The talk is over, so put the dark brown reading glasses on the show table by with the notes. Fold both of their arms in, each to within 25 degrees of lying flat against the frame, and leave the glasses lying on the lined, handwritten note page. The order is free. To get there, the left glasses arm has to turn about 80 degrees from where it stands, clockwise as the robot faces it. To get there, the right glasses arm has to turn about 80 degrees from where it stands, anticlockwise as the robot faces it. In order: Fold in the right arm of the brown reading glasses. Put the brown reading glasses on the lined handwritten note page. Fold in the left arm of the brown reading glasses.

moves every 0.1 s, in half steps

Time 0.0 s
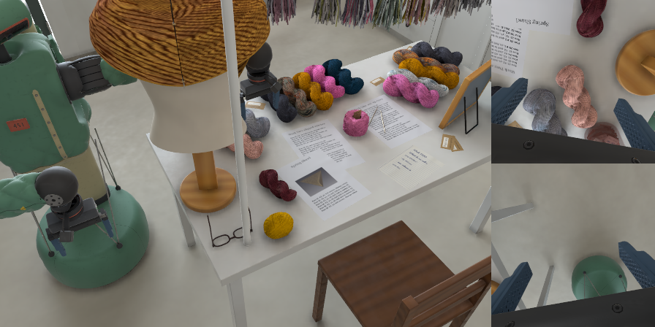C545 R388726409500600500411500455110e263689402 L500724535500600500411500455110e466714648

R497496502 L497496502
R497502502 L498502501
R498516501e513524502 L498514501e503514494
R497534499e513542502 L498532501e503532494
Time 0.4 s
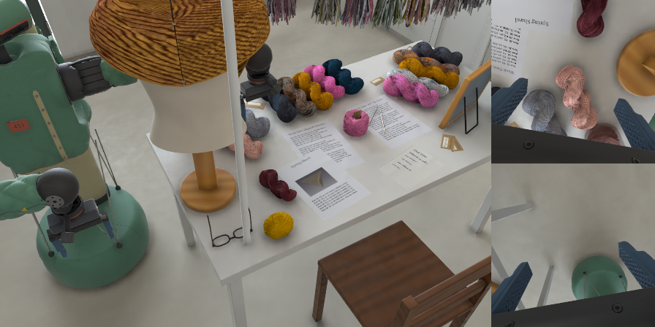C545 R388729409500600500411500455110e263691402 L500727535500600500411500455110e466715648

R497548499e513556502 L498546501e503544494
R497550499e512556500 L497550499e503544494
R497546502e512552500 L496546500e502542495
R497536502e512544500 L497534502e504536495
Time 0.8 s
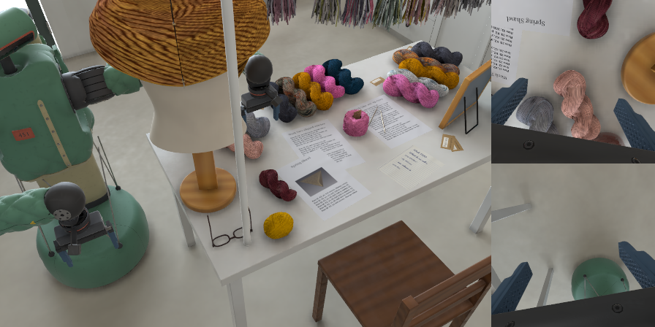C545 R388740409500600500411500455110e263701402 L500738535500600500411500455110e466726648

R497526502e513538502 L497524502e503528494
Re514526504 Le506518490
hold
hold
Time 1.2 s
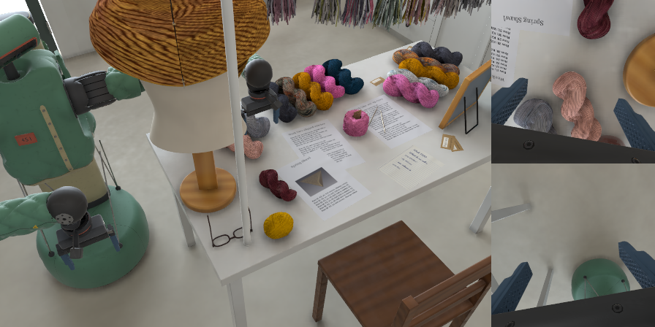C545 R388742409500600500411500455110e263706402 L500740535500600500411500455110e466731648

hold
hold
R511502508501492497460
R528504514502482495460 L498498501
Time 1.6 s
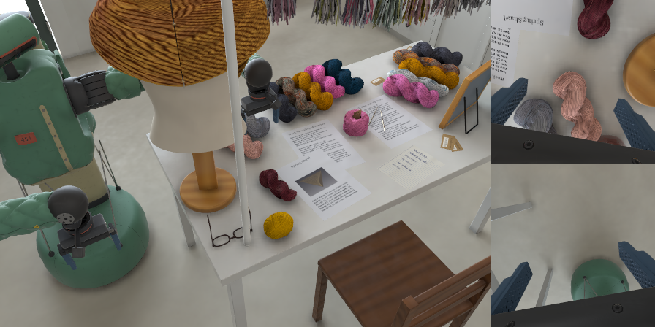C545 R390743410501600500413501451102e264706402 L500740535500600500411500455110e466731648

R548508524503468489460
R562510532504458486460
R571514536503454485460e560530512
R574512539502452483460e563530515
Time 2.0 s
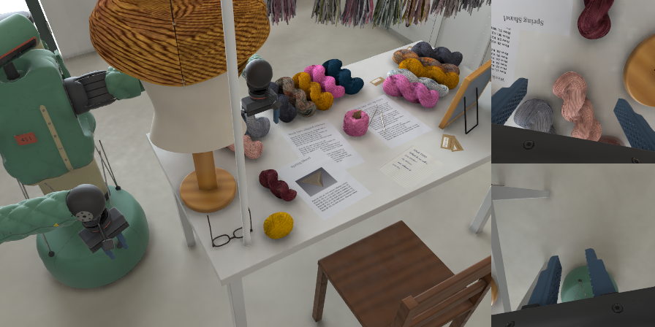C545 R404746416510599504432510427021e272711404 L500740535500600500411500455110e466731648

R574512539501452481468e559534515
R573512537501452481500e560536517
R573514537498452480500e561536519
R573514537497454479500e562536520
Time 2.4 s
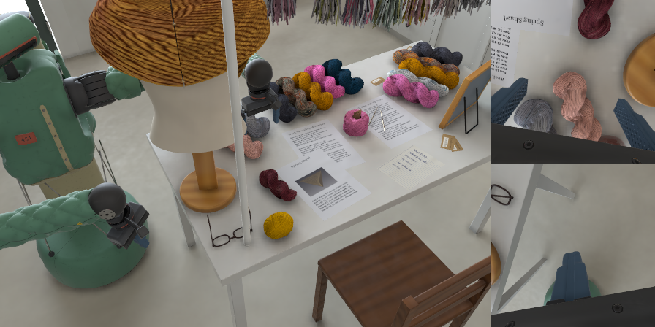C545 R420749424520597510463517409000e283717407 L500740535500600500411500455110e466731648

R574512539495452480500e564536524
R574512539494452478500e562536525
R574512539494454478500e559534527
R573512537492456477500 Le503494494
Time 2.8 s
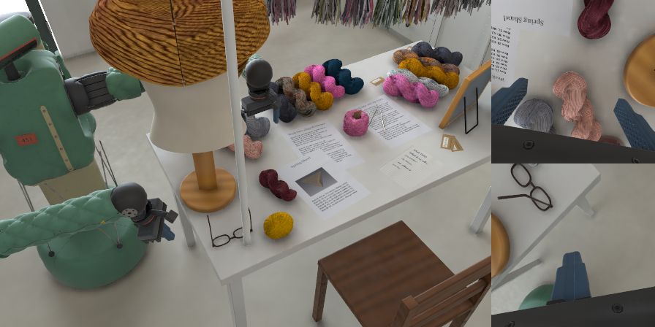C545 R437752432531594515499516401000e294723411 L500741535500600500411500455110e466731648

R571512536490458478500
R565508534490460478500
R550510527493468483500
R533504518495478487500
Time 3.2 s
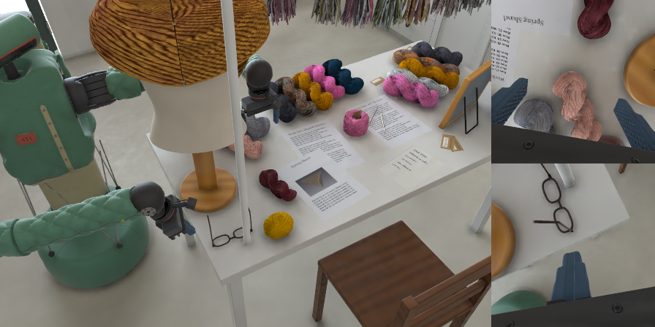C545 R450755438538591519527508404000e304728416 L500740535500600500411500455110e466731648

R514500508
R502496503498498497500
hold
hold
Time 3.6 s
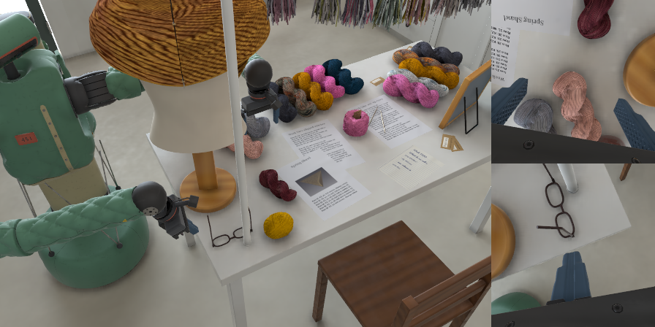C545 R451755439540590518530506405000e305729416 L500740535500600500411500455110e466731648

hold
hold
R496496500
R494494501
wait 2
